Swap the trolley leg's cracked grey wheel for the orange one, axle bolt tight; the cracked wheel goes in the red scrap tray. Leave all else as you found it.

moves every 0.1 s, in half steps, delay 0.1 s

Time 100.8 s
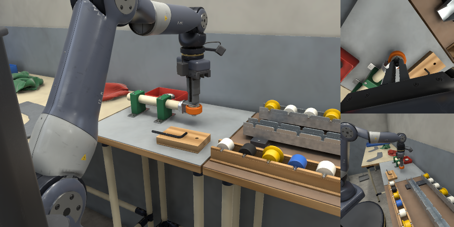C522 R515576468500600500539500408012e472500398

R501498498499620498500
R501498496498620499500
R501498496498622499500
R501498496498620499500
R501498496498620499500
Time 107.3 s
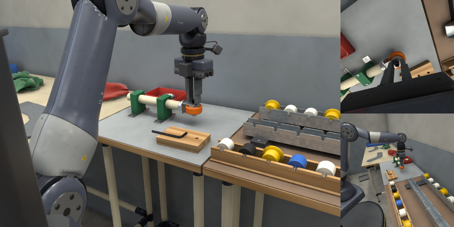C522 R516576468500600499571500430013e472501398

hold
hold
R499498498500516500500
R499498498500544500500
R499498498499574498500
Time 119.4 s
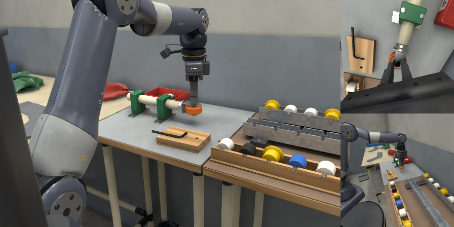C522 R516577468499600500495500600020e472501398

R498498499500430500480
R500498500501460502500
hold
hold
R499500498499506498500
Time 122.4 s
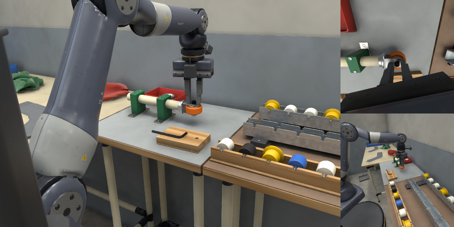C522 R516577468500600499595500470020e472501398

R500498500502412501500
R499500498501394502500
R499500498501386502500
R498500501501382502500
R499498498501382502500
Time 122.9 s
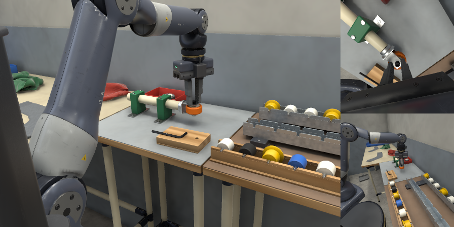C522 R516577468499600500576501565020e472501398

R499498498501384502500
R499498498501384502500
R499500498501384502500
R499500498501382502500
R499500498501382502500
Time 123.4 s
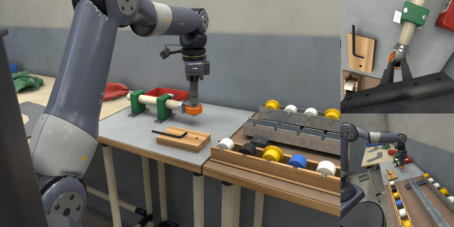C522 R516577468499600499478501598020e472501398

R500498500501382502500
R500498500501382502500
R499498498501384502500
R499500498501384502500
R499500498501384502500
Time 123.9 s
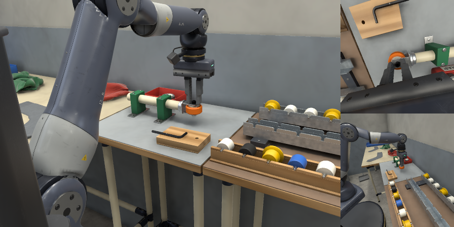C522 R516577468499600499407500536020e472501399

R499500498501386502500
R498498499501402502500
R498498499502426499480
R500498500502458499500
R500498500500484500500
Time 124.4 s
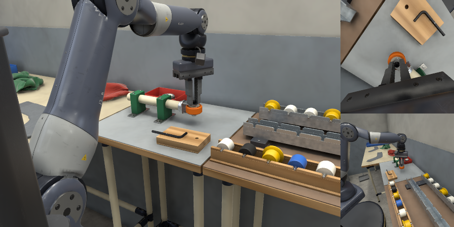C522 R516577468500600499412500453013e472501398

hold
hold
hold
R499498498500520500500
R499498498500540500500
R499498498500558500500
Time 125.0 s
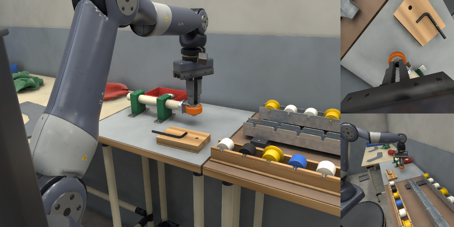C522 R516577468500600499411499454012e472501399

R498500499500568500500
R499500498500556500500
R499498498500500500500
hold
hold
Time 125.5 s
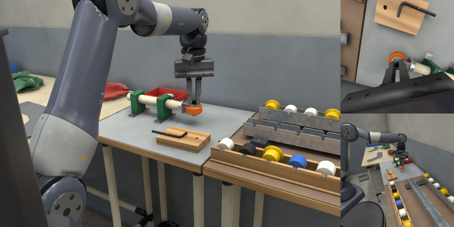C522 R516577468499600499401499487012e472501399

hold
hold
R500498500500500500510
hold
hold
hold
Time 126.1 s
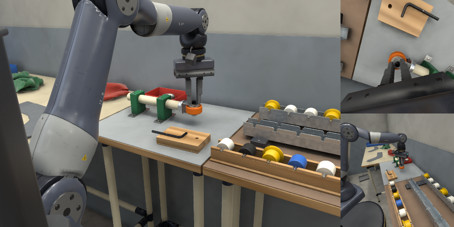C522 R516577468499600499401499487022e472501399

hold
R497488497502498499500
R497470497
R489466489503492497500
R478480479509482494500
R465492468514472490500
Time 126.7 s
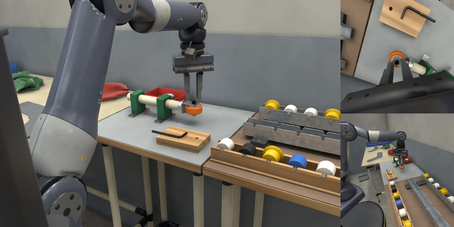C522 R515572467500600500401500484022e470499396

R457502462515466488500
R453508456517464485500
R450510453518460483500
R445508450518458481500
R443508449517458479500
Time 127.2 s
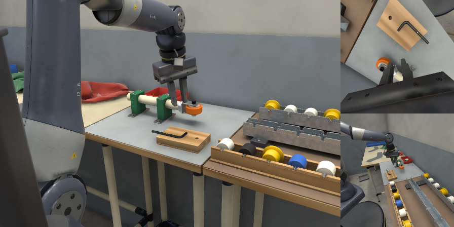C522 R502573456512598519414519452022e455487373

R443510449516456475500
R440512446515454471500
R446518452513460472500
R455528464510466475500
R475534484506476484500
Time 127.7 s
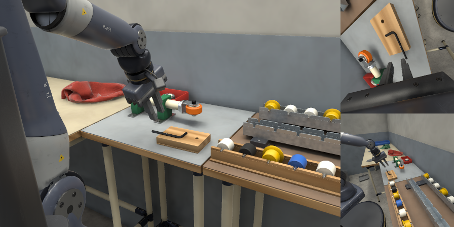C522 R487577443524589539447546429022e443485351

R492532500502488493500
R502524508
R503510505500500500500
hold
hold
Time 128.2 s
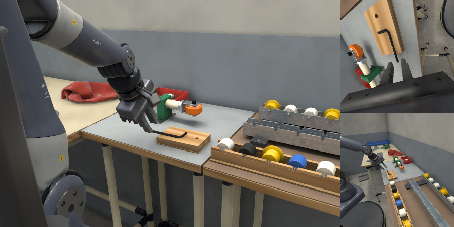C522 R485583443526587543455550426022e444485352

hold
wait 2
R501502502
hold
hold
R502500499
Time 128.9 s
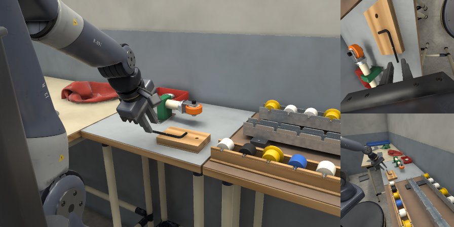C522 R485583443526587543455550426022e444485353

R506514507500502500500
R509528512500504500497
R510532514
R507526513
R506514507
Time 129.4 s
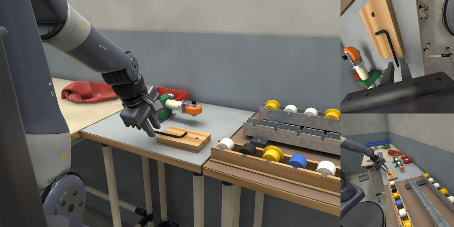C522 R487589445526587542454550426019e446485358

R503504503
R500500500
R500500500502500499481
hold
hold
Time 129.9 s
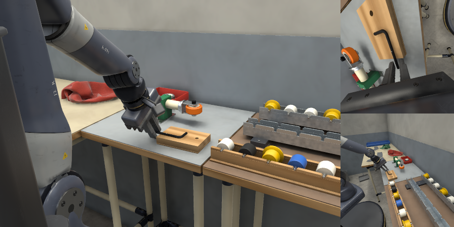C522 R487590446527586543454551427006e447485361

hold
hold
hold
R501478502501502502500
R505456505502504506500
R514448513507512517500
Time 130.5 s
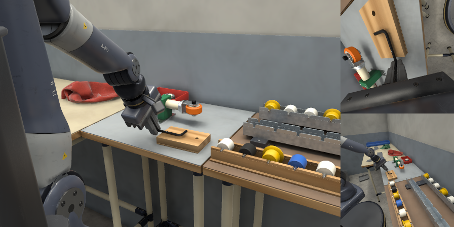C522 R488585446525587543452550428005e446485358

R523448525512522530500
R535448540515532548500
R547448552516542562500
R555448558515548573500
R558448561511550580500
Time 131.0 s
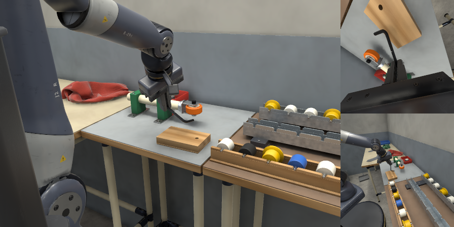C522 R497573456503587549418530451005e450486363

R558454563505550581500
R556462562499548583500
R555468558492542581500
R554474554486538578500
R549482551482534573500
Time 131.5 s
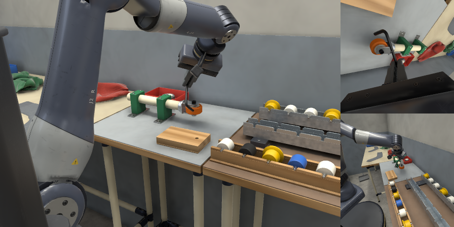C522 R512562472463574556409460492005e472493381

R543488546479528568500
R542494543477524562500
R537498540477520556500
R529504532479516545500
R521512523484510533500
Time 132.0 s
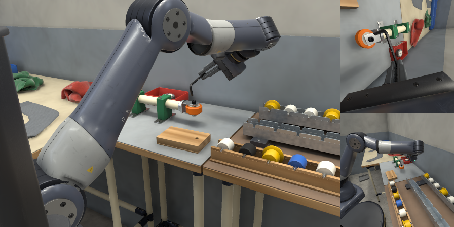C522 R525560484436555554450417525005e497516399

R512520513491506521500
R506526507494504510500
R501516502499502502500
hold
R498500499500500500500
